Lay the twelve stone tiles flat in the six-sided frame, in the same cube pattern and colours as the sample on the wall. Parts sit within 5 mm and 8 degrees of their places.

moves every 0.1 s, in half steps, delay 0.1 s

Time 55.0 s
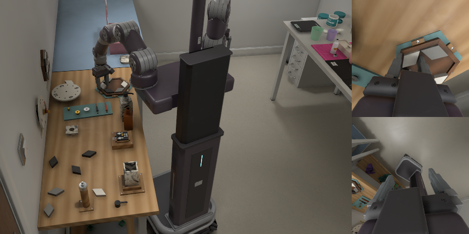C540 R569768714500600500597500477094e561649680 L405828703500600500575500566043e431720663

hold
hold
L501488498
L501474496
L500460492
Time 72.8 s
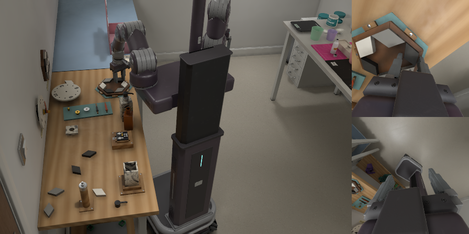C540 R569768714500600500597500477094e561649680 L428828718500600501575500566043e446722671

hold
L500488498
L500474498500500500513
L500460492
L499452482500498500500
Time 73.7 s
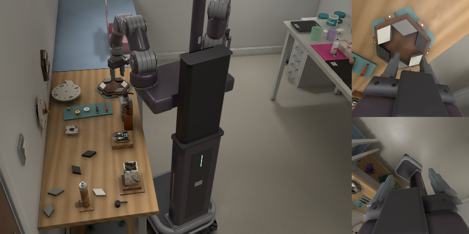C540 R569768714500600500597500477094e561649680 L426816707499600501572500569056e445708666

L479498369500486500500e480462437
L480500365498486499500e481470433
Re500500498 L479500363498486499500e477470434
L480500365498486500500
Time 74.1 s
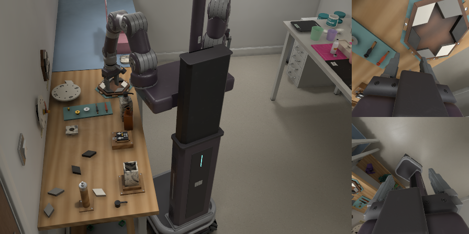C540 R569768714500600500597500477094e561649681 L420816676500600501564499577056e439697649

L480500365498486500500
L478498365498486500500
L477500363498486500500
L480500365498486500500
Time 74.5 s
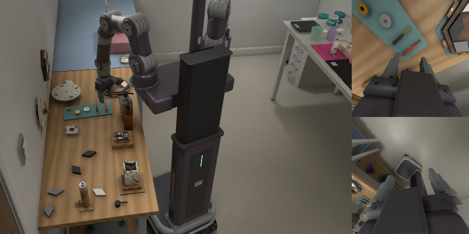C540 R569768714500600500597500477094e561649680 L416816651499600501557499582056e435693637

L480500365498486499500
L479500363498486499500
L479500363498486500500
L480500365498486500500
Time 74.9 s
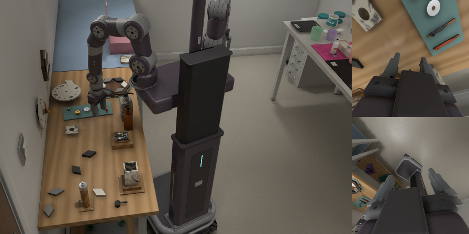C540 R569768714500600500597500477094e561649680 L411816619500600501547499588056e427691614

L478500365496486501500
L477502363496486501500
Re500500502 L477504363498486500500e499514407
L477508363498486500500
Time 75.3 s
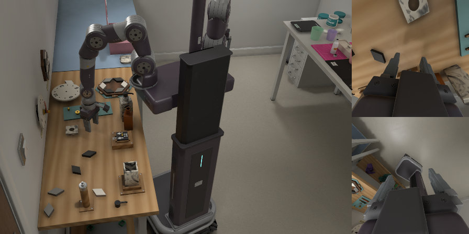C540 R569768714500600500597500477094e561649681 L406816590500600501538499592056e425692594

L479510363496486499500
L479512363496486499500
L478512365498486500500
L479514369498486500500
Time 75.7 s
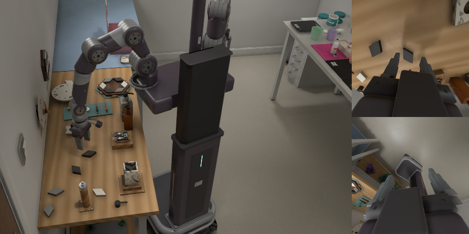C540 R569768714500600500597500477094e561649681 L401819562500600501528499596056e425698575

L482514383496488499500
L485512403496490499500
L489510435498492500500
L494510462
